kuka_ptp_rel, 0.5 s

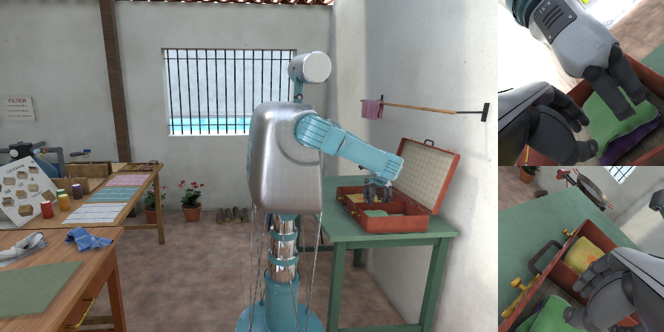R joints 70 1 -96 62 91 -41 -32, 450 112 113, 0 -1 -100, 8 100 -1, 26, tips 16 28 123, 21 68 125, 4 69 125. L joints 78 26 -108 57 -47 46 102, 529 134 113, 0 0 -100, -8 100 0, 23, tips 16 -30 123, 21 -67 124, 4 -68 124. Torso joints 401. Base. Camera -260 -1191 682, 8 96 -27, 100 -8 0

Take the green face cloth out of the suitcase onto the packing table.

R: PTP_REL {A1 -3.69, A2 -5.41, A3 2.93, A4 -11.53, A5 4.48, A6 -2.44, A7 -13.67}
R: GRIP(31.6)
L: PTP_REL {A1 -3.73, A2 -4.93, A3 1.91, A4 -9.06, A5 1.08, A6 3.88, A7 -7.29}
L: GRIP(32.3)
L: SET_thumb({thumb_x -0.4, thumb_y 6.9, thumb_z 1.4})
L: SET_index({index_x 0.0, index_y -4.0, index_z 1.6})
L: SET_middle({middle_x 0.0, middle_y -2.7, middle_z 1.5})
